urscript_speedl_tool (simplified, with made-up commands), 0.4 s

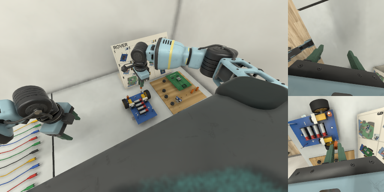R -19 485 446, -1 100 0, -47 0 88, 12. L -309 460 166, 0 100 1, 1 -1 100, 78. Base. Camera 1371, 0 81 59, 100 0 0

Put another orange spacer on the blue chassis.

right: speedl(in_tool([0.003, -0.001, 0.017, 0.00, 0.00, 0.00]), a=5)
right: rq_move(255)
left: speedl(in_tool([0.000, 0.000, 0.000, 0.00, 0.00, 0.00]), a=5)
left: rq_move(75)
set_base([0.000, 0.000, 0.000])
